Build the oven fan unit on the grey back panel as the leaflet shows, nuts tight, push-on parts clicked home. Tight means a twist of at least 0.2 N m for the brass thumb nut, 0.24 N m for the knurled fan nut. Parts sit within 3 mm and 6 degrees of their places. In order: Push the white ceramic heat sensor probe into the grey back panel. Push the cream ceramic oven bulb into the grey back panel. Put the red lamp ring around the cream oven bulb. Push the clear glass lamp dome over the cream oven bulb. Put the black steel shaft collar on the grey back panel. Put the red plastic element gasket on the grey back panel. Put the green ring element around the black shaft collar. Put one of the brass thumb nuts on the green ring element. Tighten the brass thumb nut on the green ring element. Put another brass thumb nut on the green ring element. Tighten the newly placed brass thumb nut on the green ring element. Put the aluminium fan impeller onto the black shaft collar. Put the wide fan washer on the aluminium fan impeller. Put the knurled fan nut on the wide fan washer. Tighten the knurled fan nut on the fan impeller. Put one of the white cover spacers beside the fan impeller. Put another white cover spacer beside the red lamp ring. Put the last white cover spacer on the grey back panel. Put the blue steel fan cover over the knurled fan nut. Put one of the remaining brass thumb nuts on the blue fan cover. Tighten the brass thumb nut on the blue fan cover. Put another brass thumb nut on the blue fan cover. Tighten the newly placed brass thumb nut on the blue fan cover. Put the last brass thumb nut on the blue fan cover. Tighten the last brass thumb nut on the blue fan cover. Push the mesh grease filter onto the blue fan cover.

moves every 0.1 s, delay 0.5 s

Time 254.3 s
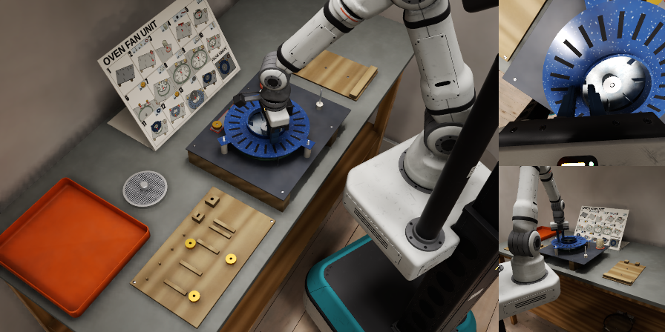C552 R518761476500600500475500597018e578632462

R468499459500505500500
R466506455499506500500
R465511454499506500500
R466514455499507500500
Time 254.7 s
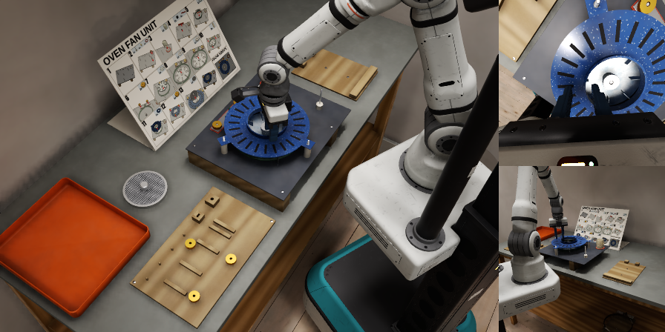C552 R514754472500600500476500597038e581631459

R466516455500507500500
R466518456500507500500
R466519456500506501500
R467521457499506501500
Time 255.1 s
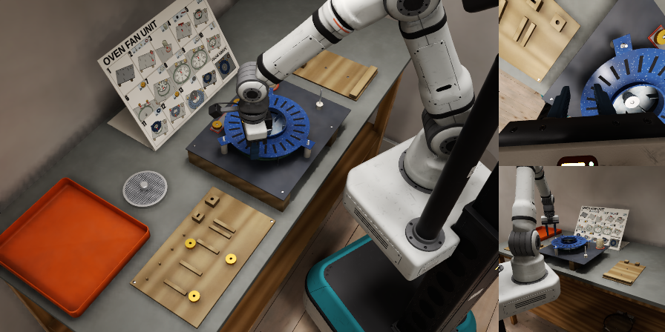C552 R499756453500600500485500599038e571635453

R467522457499506501500
R468525458499507500500
R468526459500506500500
R472526464500506500500
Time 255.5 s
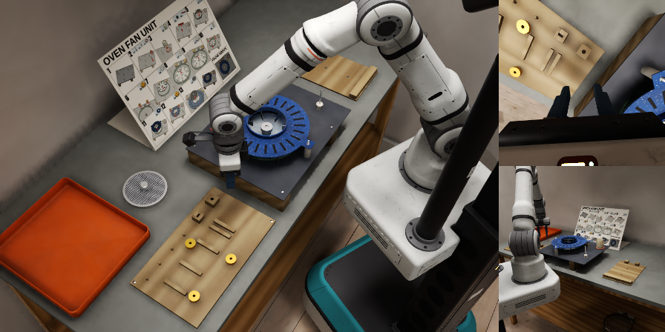C552 R487762437501600501493499600038e558644445

R476523470499505501500
R483519478499503501500
R489515486499502501500
R495509493
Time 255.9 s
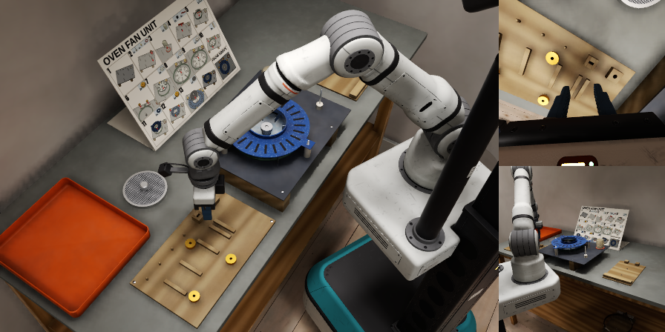C552 R474772421501600501502499600038e546656436

R498503498
hold
hold
hold
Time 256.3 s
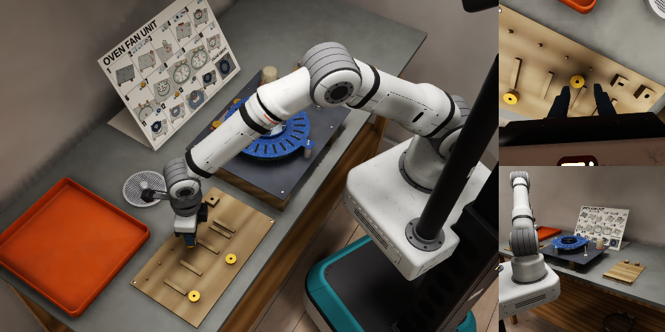C552 R466780411501600500507500600038e539666431

R500506500
R500513500
R500517500
R500514500
R500508500
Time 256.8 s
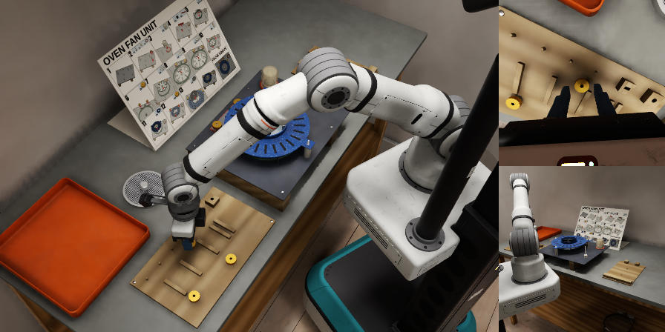C552 R465781410500600500507500600038e538667431

hold
hold
R500500500500500500475
hold
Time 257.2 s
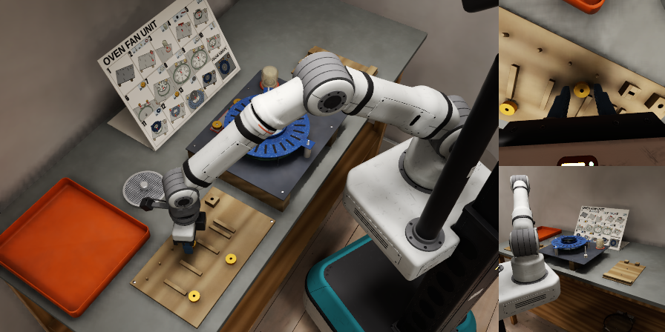C552 R465786410500600500507500600038e536670430

hold
hold
hold
hold
hold
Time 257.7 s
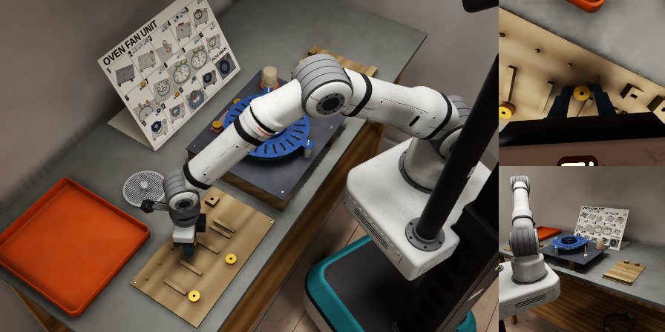C552 R465787410500600500507500600036e536671430

hold
R501491503
R502483508500499500500
R506476519500496500500
R509476530500491500500
R511475536500486500500
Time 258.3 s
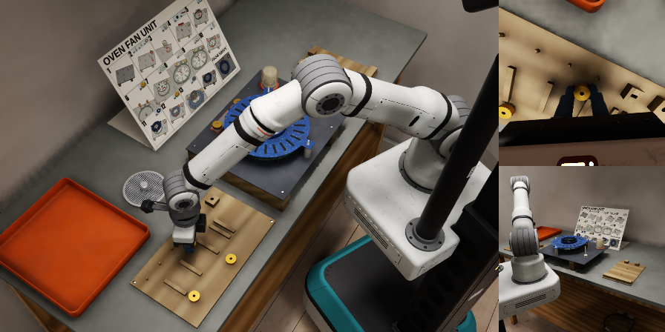C552 R465787410500600500507500600025e536671430

R511475538501482500500
R511476538501480500500
R511477538501480499500
R511477538500480499500
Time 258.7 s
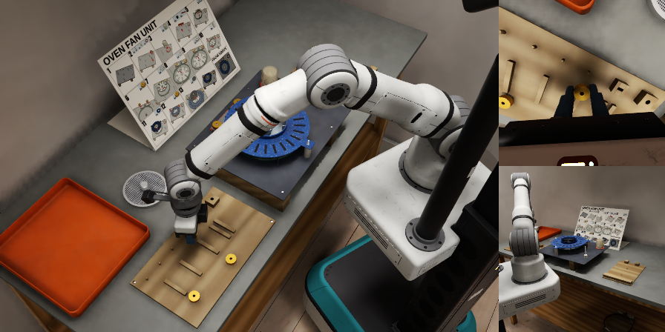C552 R467779417500600500501500600025e540664434

R511477538500480500500
R512478538500480500500
R512478538501480500500
R511479538501480500500
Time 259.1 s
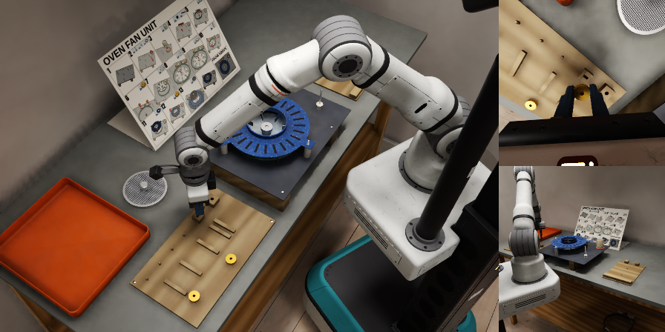C552 R472770432500600500475500597025e546655442

R511479539500480500500
R511480540500480499500
R511481539500480499500
R511485536501481500500
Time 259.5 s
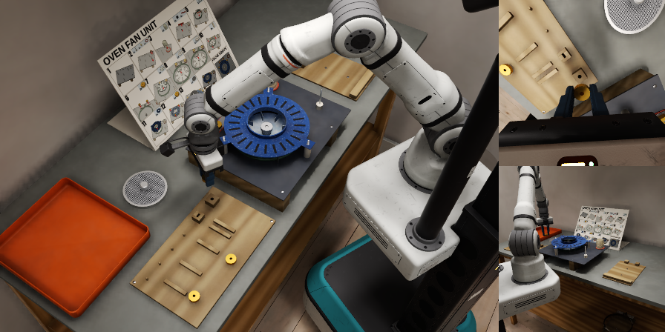C552 R477761447500600500450500586025e553648450

R510489532501484500500
R508494526500489500500
R505498519500494500500
R503500510500497500500
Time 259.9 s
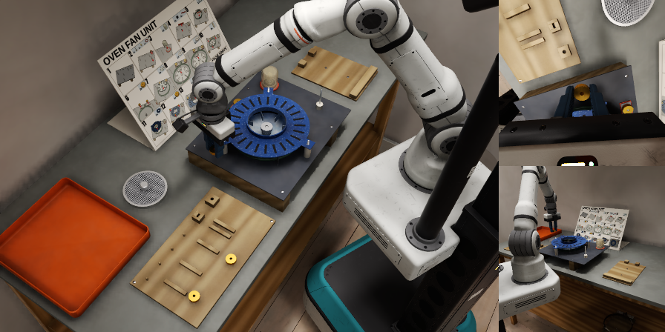C552 R482752465500600499425501566025e559643457

hold
hold
hold
hold
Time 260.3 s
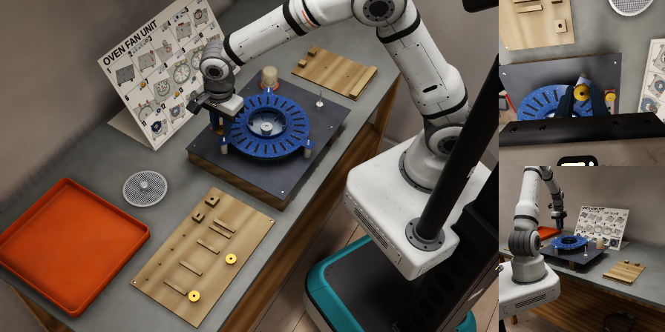C552 R485750474500600500417500556025e563641461

R500507500
R500514500
R501517500
R501515500
R501510500
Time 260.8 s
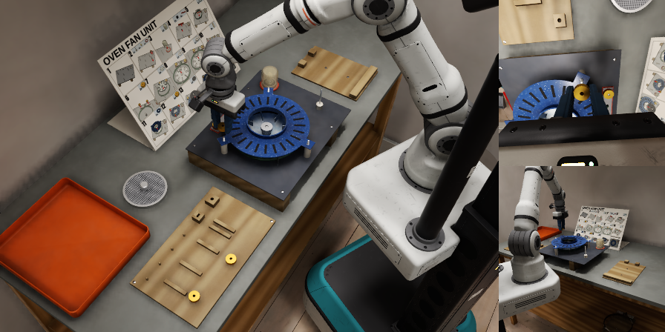C552 R486750475500600500416500555025e563641462

R500507500
R500504500
R500504500
R500505500
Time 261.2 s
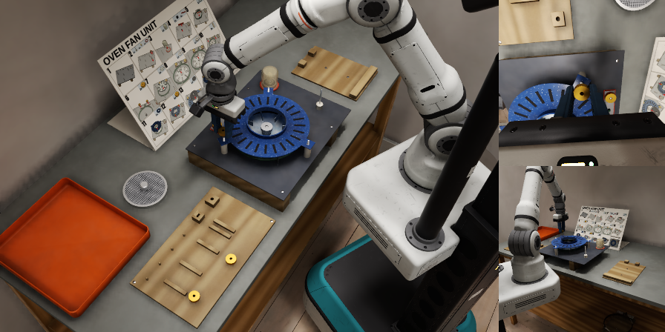C552 R486756475500600500416500555025e560642462

R500505500
R500505500
R500503500
R500502500
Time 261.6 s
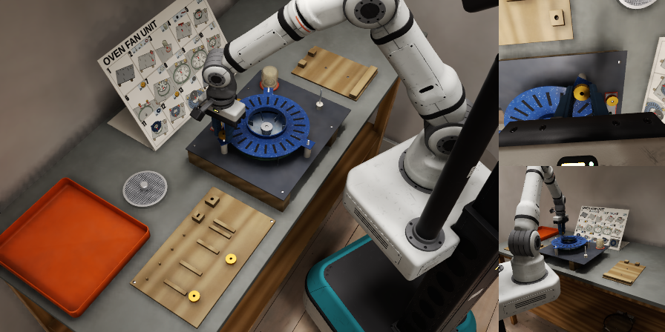C552 R486758475500600500416500555025e559643462

hold
hold
R500501500500523500500
R500501500500546500500
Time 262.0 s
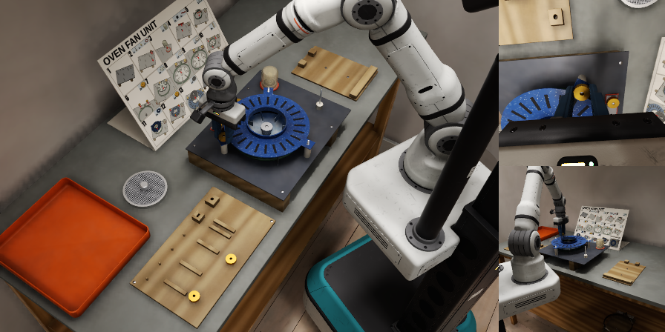C552 R486760474500600500416500555025e558644462

R500501500500558500500
R500501500500559500500
R500501500500560500500
R500501500500560500500
R500501500500560500500
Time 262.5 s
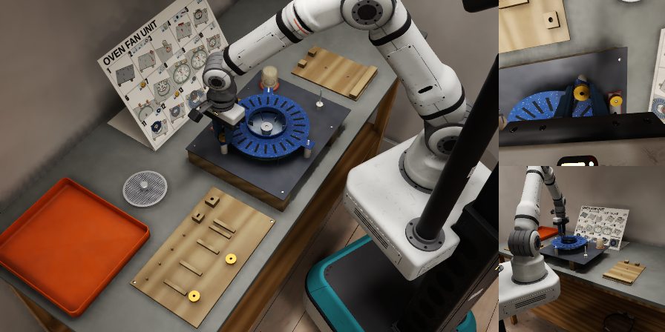C552 R486760475500600500436500576025e558644462

R500501500500560500500
R500501500500560500500
R500501500500560500500
R500501499500560500500
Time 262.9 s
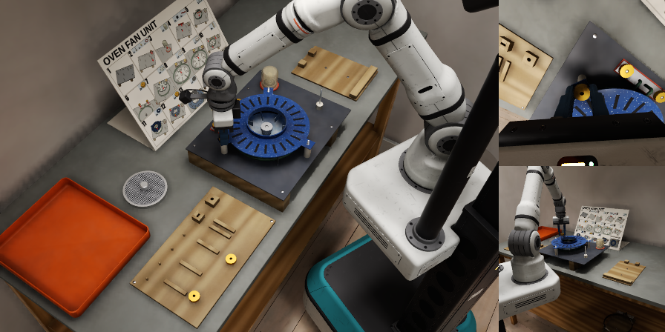C552 R486760475500600500511500599025e558644462

R500501499500560500500
R500501499500560500500
R500501499500560500500
R500501499500560500500
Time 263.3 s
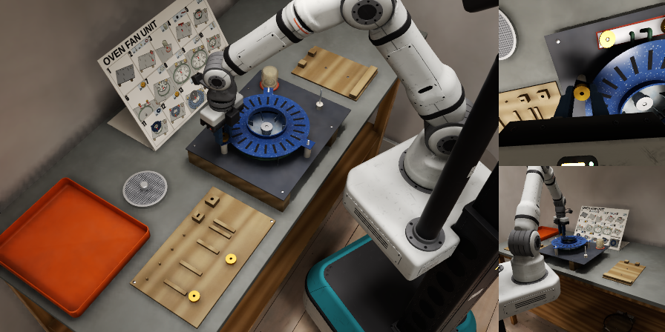C552 R486760475500600500580500560025e558644463

R500501499500560500500
R499500499500559500500
R499500499500559500500
R499500499500560500500
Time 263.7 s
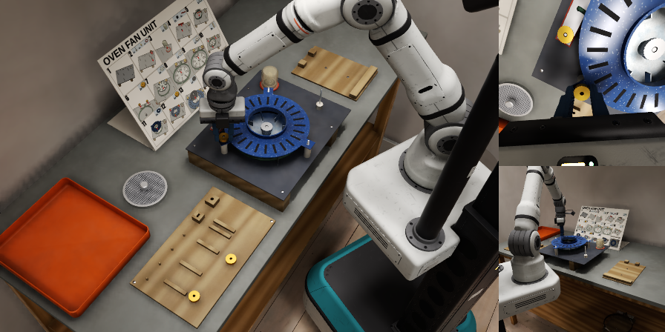C552 R486760475500600500598500483025e558644462

R499500499500557500500
R499500500500537500500
R499500500500516500500
hold
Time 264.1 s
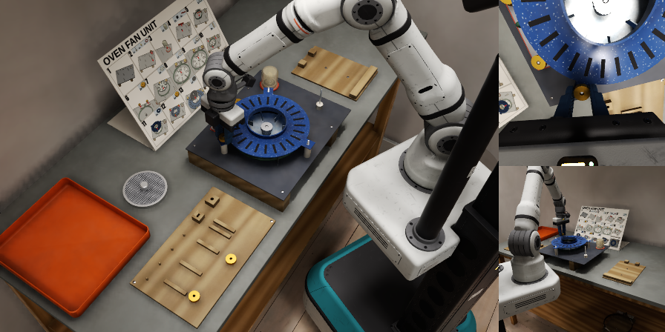C552 R486760475500600500555500417025e558644462

hold
R499500500500499500510
R499500500500495500506
R499500500500476500500
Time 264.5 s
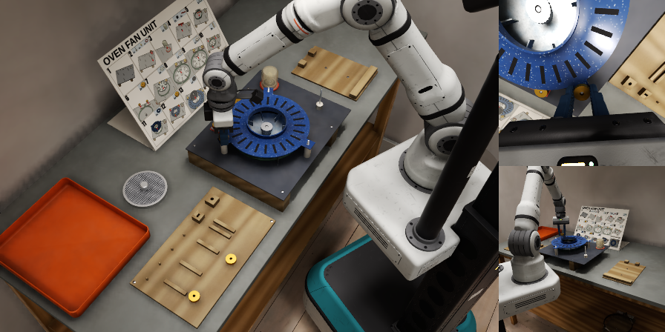C552 R486760475500600500505500400025e558644462

R500500500500455500500
R500500500500443500500
R500500500500440500500
R500500500500440500500
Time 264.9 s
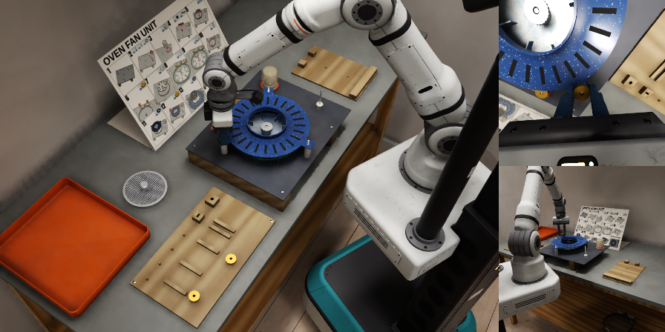C552 R486760475500600500510500400034e558644462

R501500500500439500500
R500500500500439500500
R500500500500440500500
R500499500500440500500
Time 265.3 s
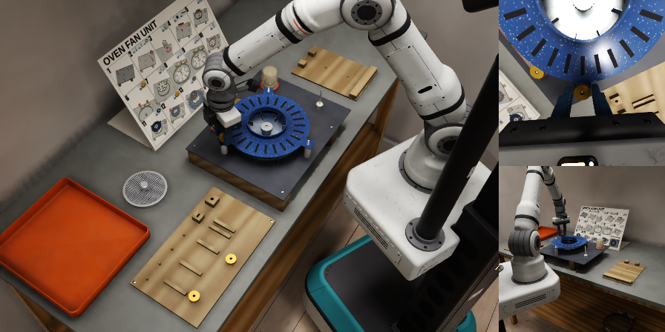C552 R486760475500600500569500428031e558644462

R500499500500440499500
R500499500500439499500
R500500500500439500500
R501500500500440500500
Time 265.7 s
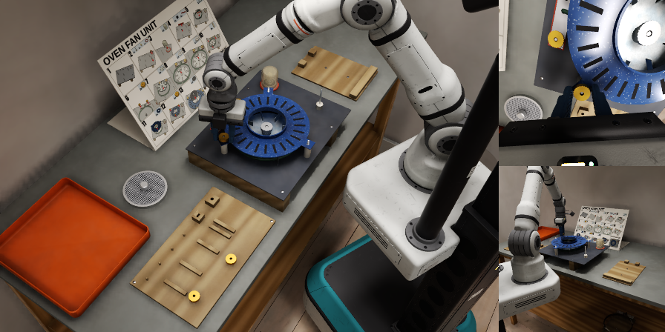C552 R486760475500600500599500513031e558644462

R500500500500440500500
R500500500500440499500
R500500500500440500500
R500500500500440500500
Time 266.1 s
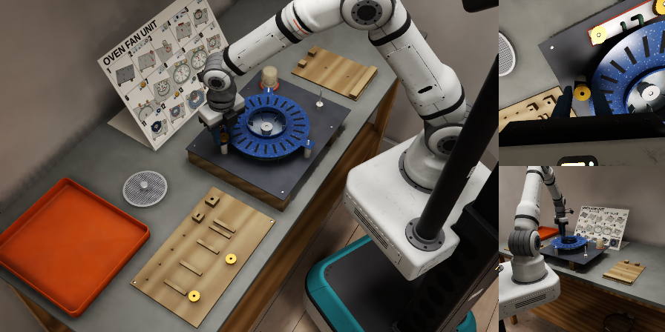C552 R486760475500600500565500576031e558644462

R500500500500439500500
R500500500500439500500
R500500500500440500500
R500499500500440500500
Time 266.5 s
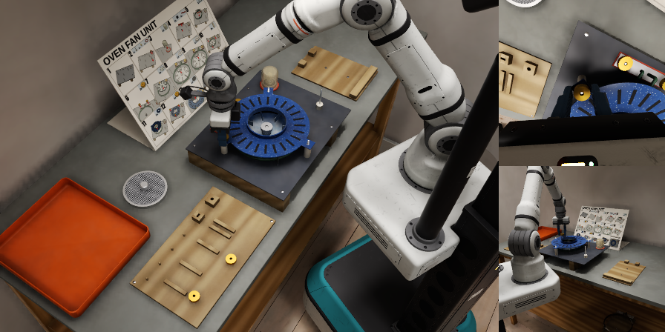C552 R486760475500600500488500599031e558644462

R500500499500440500500
R500500499500439500500
R501500500500439500500
R500500500500440500500
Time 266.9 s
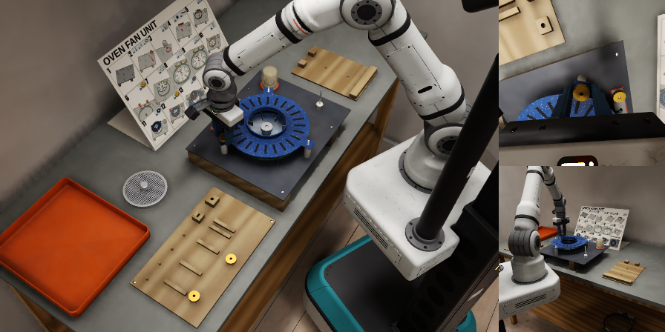C552 R486760475500600500418500557031e558644463

R500500500500440500500
R500499500500440500500
R500499500500443500500
R500500500500463500500
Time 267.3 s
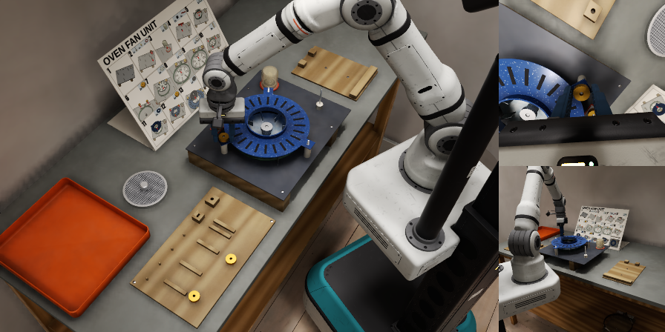C552 R486760474500600500403500477031e558644462

R500500500500484500500
hold
hold
hold
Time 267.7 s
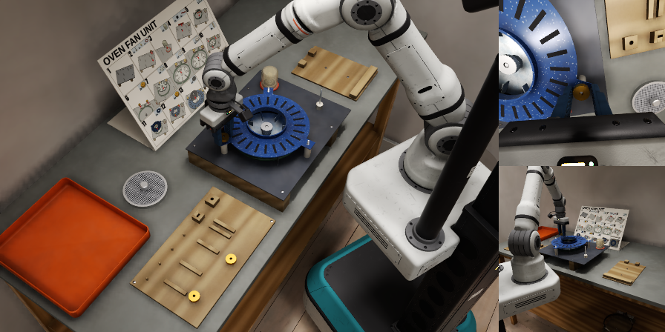C552 R486760475500600500450500414031e558644462

R500500500500501500469
R500500500500505500500
R500500500500524500500
R500500500500545500500
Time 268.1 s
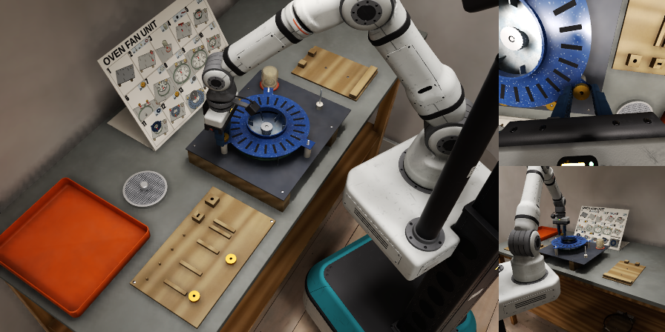C552 R486760475500600500462500407031e558644462

R500500500500558500500
R500500499500560500500
R500500499500561500500
R500500499500561500500
R500500499500560500500
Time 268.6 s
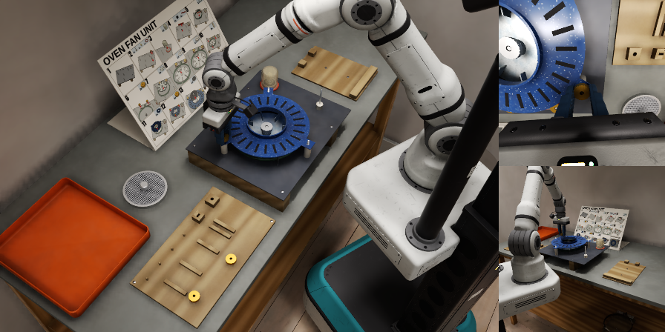C552 R486760475500600500436500423023e558644463

R500500499500560500500
R500500499500560500500
R499500499500561500500
R499500499500561500500
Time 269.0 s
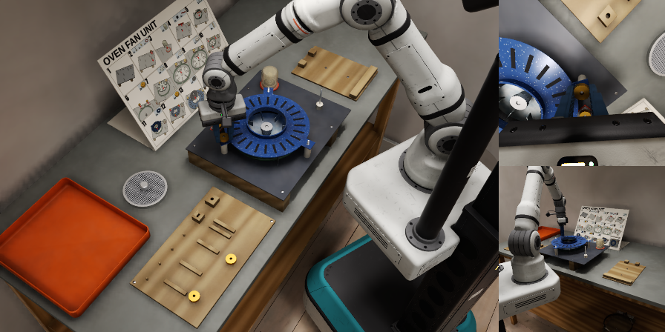C552 R486760475500600500400500496023e558644463

R499500499500561500500
R499500499500560500500
R499500500500560500500
R499500500500560500500
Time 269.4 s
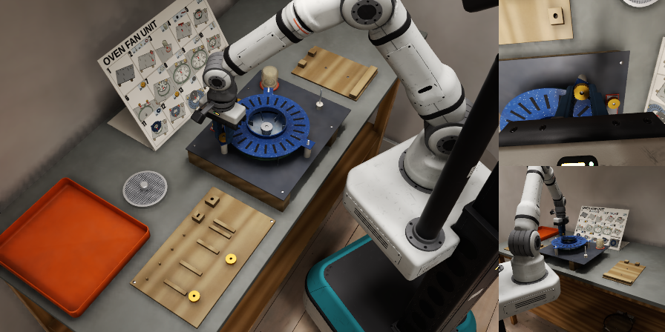C552 R486760475500600500429500571023e558644463

R499499500500561500500
R499499500500561500500
R499499500500560500500
R499499500500560500500
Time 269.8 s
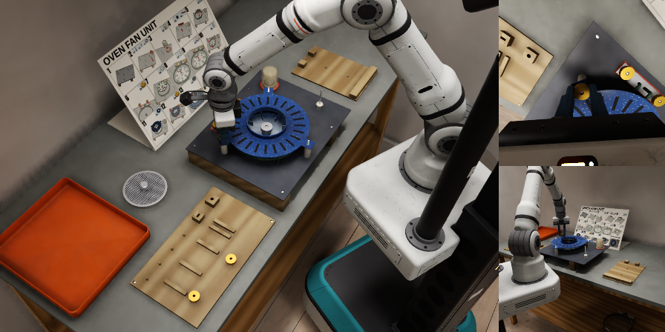C552 R486760475500600500505500600023e558644463

R499499500500560500500
R499499500500561500500
R499499500500561500500
R500499500500560500500
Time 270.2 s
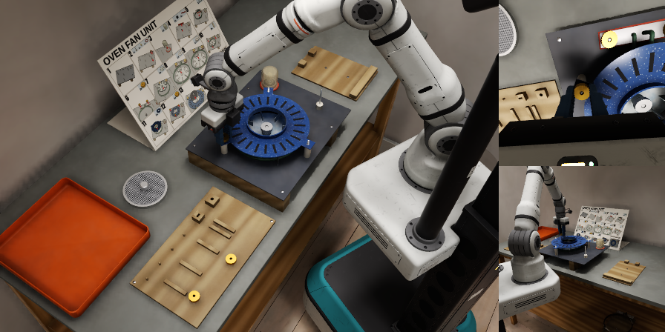C552 R486760474500600500578500563023e558644462

R500499500500560500500
R500499500500560500500
R500499500500561500500
R500499500500561500500
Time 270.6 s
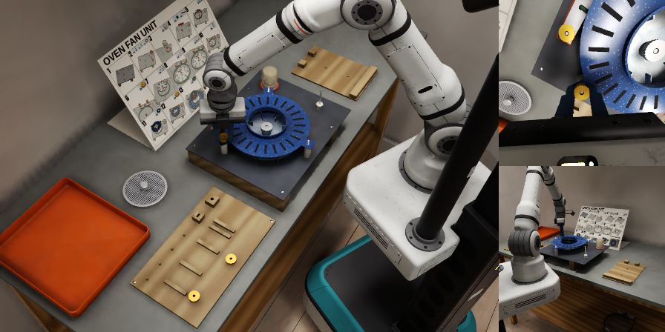C552 R486760474500600500599500485023e558644462

R500499500500557500500
R500499500500537500500
R500499500500516500500
hold
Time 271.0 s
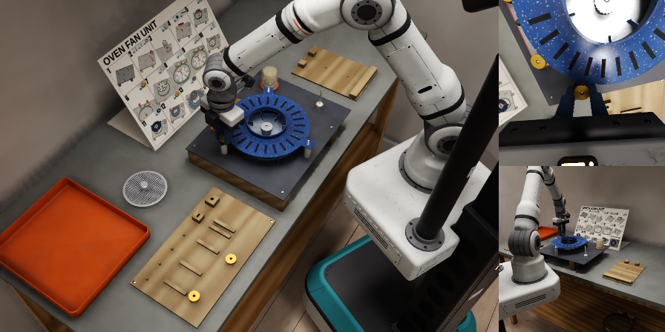C552 R486760475500600500555500417023e558644462

hold
hold
hold
hold
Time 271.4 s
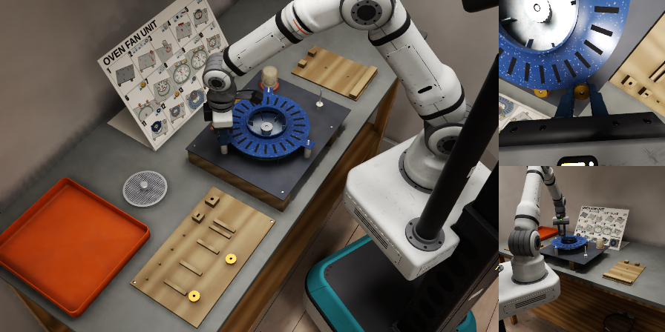C552 R486761475500600500505500400023e558644462

R500498500
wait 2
R500498500500499500510
R500498500500495500508
R500498500500476500500
R501500500500455500500
R501501500500442500500
R501500500500440500500
R500500500500440500500
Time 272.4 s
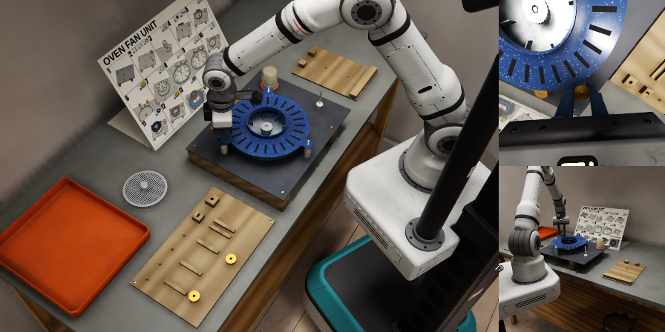C552 R486760475500600500507500400032e558644462

R500500500500440500500
R500500500500439500500
R500499500500439499500
R500499500500440499500
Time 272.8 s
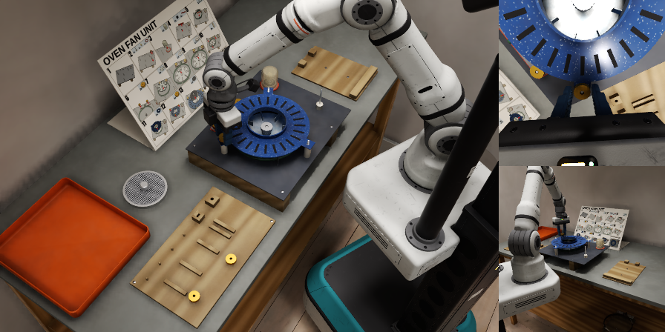C552 R486760475500600500569500428031e558644462

R500500500500440500500
R501500500500440500500
R501500500500439500500
R500500499500439500500
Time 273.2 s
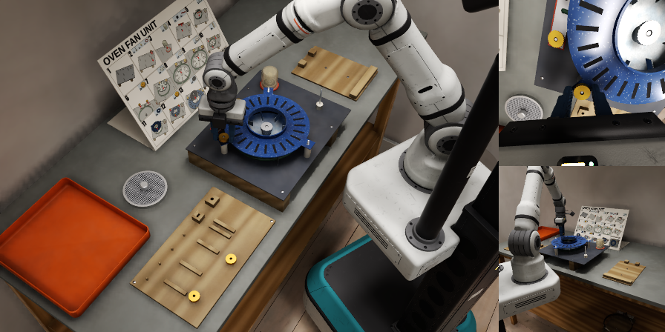C552 R486760475500600500600500503031e558644462

R500500500500440500500
R500500500500440500500
R500500500500440500500
R500500500500439500500
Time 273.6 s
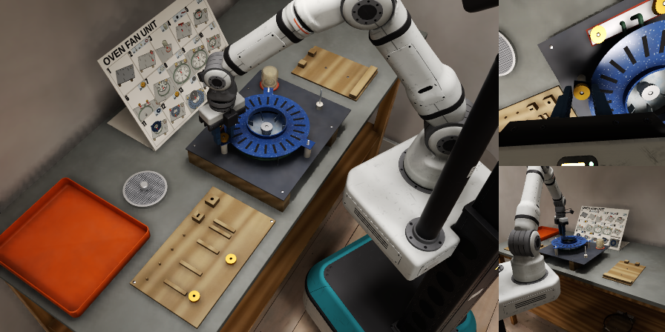C552 R486760475500600500565500576031e558644462

R500499500500439500500
R500499500500440500500
R500500500500440500500
R500500500500440500500
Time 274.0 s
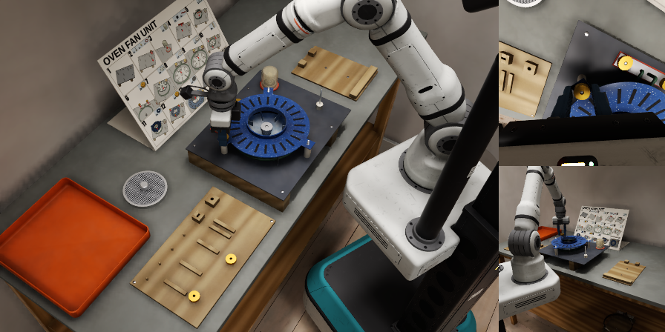C552 R486760475500600500487500599031e558644462

R500500500500439500500
R500500500500440500500
R500500500500440500500
R500500500500440500500
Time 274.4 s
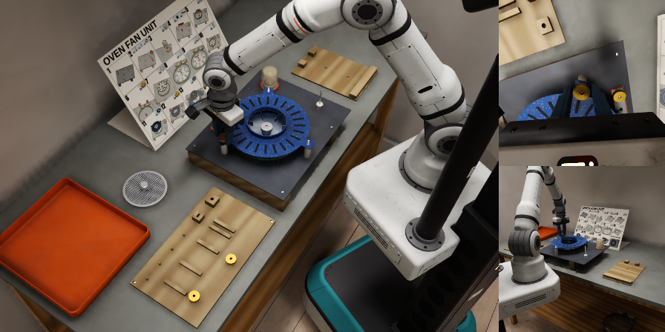C552 R486760475500600500418500557031e558644463

R500499500500443500500
R500500500500462500500
hold
hold
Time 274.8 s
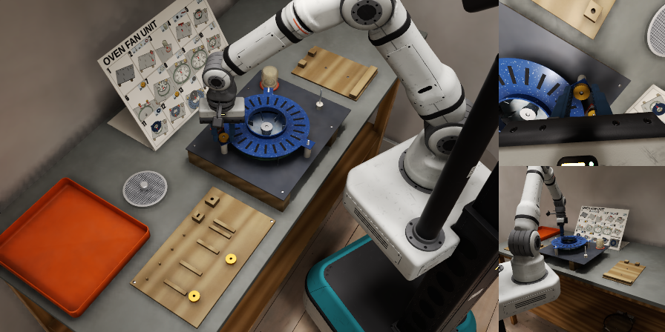C552 R486760475500600500402500478031e558644463

hold
hold
hold
R501500500
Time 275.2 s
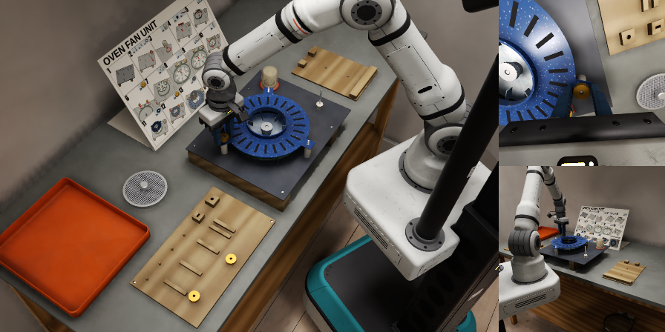C552 R486760475500600500428500431031e558644463

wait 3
R500500500500500500469
R500500500500504500500
R500500500500524500500
R500500500500545500500
